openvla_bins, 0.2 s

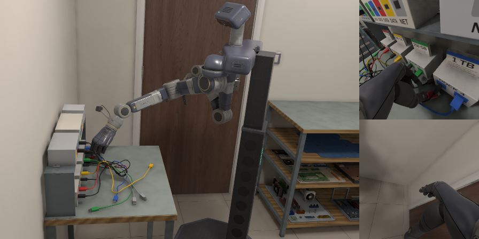R -20 -111 2239, -8 93 36, -95 -18 26, 96, tips 15 -12 123, 21 106 124, 4 106 125, -13 107 122, -28 104 102. L -400 156 1705, -39 81 44, 32 -32 89, 5, tips 15 -33 124, 15 -61 125, 6 -43 75, -10 -40 66, -21 -39 60. Base. Camera 834, 8 -93 -36

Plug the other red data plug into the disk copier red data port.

128 128 128 128 128 128 255 128 128 128 128 128 128 128 128 128 128 128 128 128 128 128 127 133 131 128 128 128 12 128 128 128 128 128 128 128 128 128 128 128 128 128 128 128 128 128 128
